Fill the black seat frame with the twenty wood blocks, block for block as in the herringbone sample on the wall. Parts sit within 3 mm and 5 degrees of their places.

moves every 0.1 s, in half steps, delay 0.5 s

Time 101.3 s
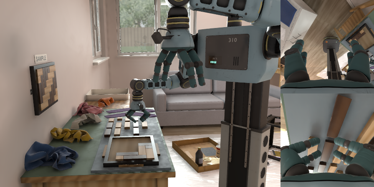C511 R498611586500600499402500481028t519478608i519522608m481522609r481478609e573551607 L526525414500600500434500575112t519566631i519434631m481434631r481566631e600487417

hold
hold
hold
hold
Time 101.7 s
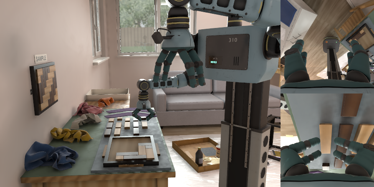C511 R504614595500600499400500496028t519478608i519522608m481522609r481478609e579550606 L525525414500600500434500575112t519566631i519434631m481434631r481566631e600487417

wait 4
R504508499502502499500
R503520497
R503530497
R502532499
R502526499
R502518499
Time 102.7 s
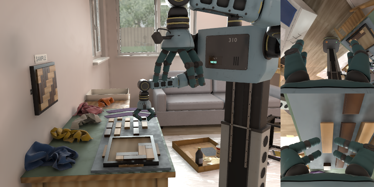C511 R504614596500600500400500496028t519478608i519522608m481522609r481478609e580550606 L525525414500600500434500575112t519566631i519434631m481434631r481566631e600487417

R502508499501500502500
hold
hold
hold
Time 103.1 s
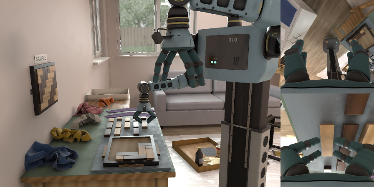C511 R504619595501600500400501497028t519478608i519522608m481522609r481478609e579551605 L525525414500600500434500575112t519566631i519434631m481434631r481566631e600487417

R503500501t500504500i500496500m500495500r500505500
hold
Rt500504500i500496500r500505500
Rt500501500i500499500m500498499r500502499
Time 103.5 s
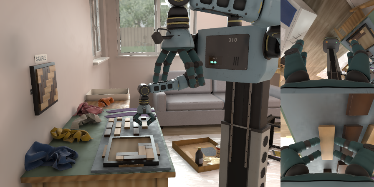C511 R504620595500600501400500497028t519478608i519522608m481522609r481478609e579551605 L525525414500600500434500575112t519566631i519434631m481434631r481566631e600487417

Rt500502499i500497498m500496497r500504497
hold
Rr500503498
R503500501m500498499r500502499
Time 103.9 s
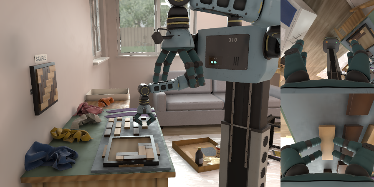C511 R504620595500600501400500497022t519481609i519520609m481520609r481481609e579551605 L526525414500600500434500575112t519566631i519434631m481434631r481566631e600487417

R503498501
hold
R502496499t500502499i500497499m500496499r500503499
R502496499i500496499m500495499r500504499
R502494499t500503499i500495499m500495498
R502494499t500503498i500495498m500494497r500505498
R503488501t500504498i500494497m500493496r500506497
R503480501i500493496r500507496
R502470499t500505497m500492495r500508496
R499462496i500492496
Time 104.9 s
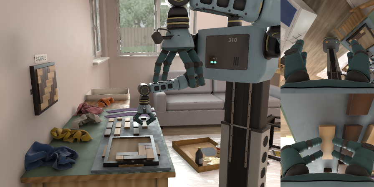C511 R504620595500600501400500497020t519482608i519518608m481518609r481482608e579551605 L525525414500600500434500575112t519566631i519434631m481434631r481566631e600487417

R491458486t500506496i500491495m500491494r500509495
R477456472i500491494m500490494
R462464450t500507496i500490494m500489493r500510494
R449474425
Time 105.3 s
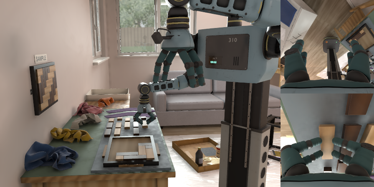C511 R504618595500600501400500497020t519482608i519518608m481518609r481482609e579550606 L525525414500600500434500575112t519566631i519434631m481434631r481566631e600487417

R443486402
R441492387
R446496377498500501500
R456496369
